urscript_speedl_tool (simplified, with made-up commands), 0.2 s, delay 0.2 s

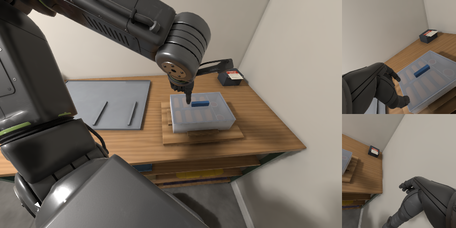R 454 79 41, 0 100 0, 54 0 84, 81, tips 13 -10 103, 18 89 104, 3 90 105, -11 90 102, -24 88 86. L 51 238 292, 17 99 1, 9 0 -100, 25, tips 13 -14 104, 13 -66 105, 6 -36 62, -8 -34 55, -18 -32 50. Base. Head 33 48. Camera 468, 0 75 66, 100 0 0

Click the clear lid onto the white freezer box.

halt
